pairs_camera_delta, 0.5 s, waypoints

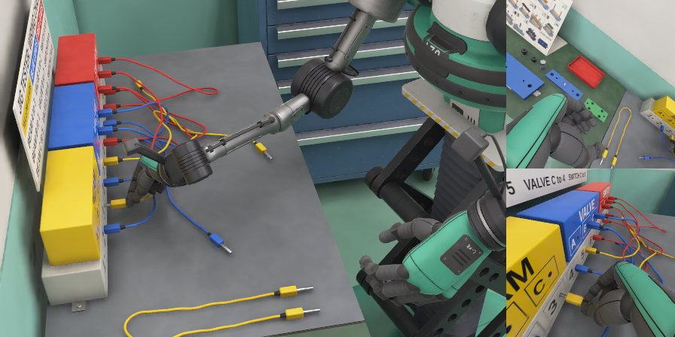R -236 59 1366, -52 72 46, -17 -61 77, 0, tips 15 40 124, 16 58 126, 6 44 74, -10 40 66, -22 39 59. L 155 101 860, -46 4 89, 54 -78 31, 25, tips 15 -26 124, 21 -67 126, 4 -67 125, -12 -68 122, -27 -69 109. Base. Camera 939, -3 -78 -62

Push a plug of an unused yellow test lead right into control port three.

R: position x=-10 y=+1 z=-1 grip=+1 thumb thumb_x=+1 thumb_y=+7 thumb_z=-3 index index_x=+2 index_y=-11 index_z=-3 middle middle_x=+0 middle_y=+0 middle_z=-5 ring ring_x=+0 ring_y=+1 ring_z=-4 little little_x=+1 little_y=+0 little_z=-3 | L: position x=+0 y=+0 z=+0 grip=+1 middle middle_x=+0 middle_y=+0 middle_z=+0 ring ring_x=+0 ring_y=+0 ring_z=+0 little little_x=+0 little_y=+0 little_z=+0 | base forward=+0 left=+0 turn_left=+0.0
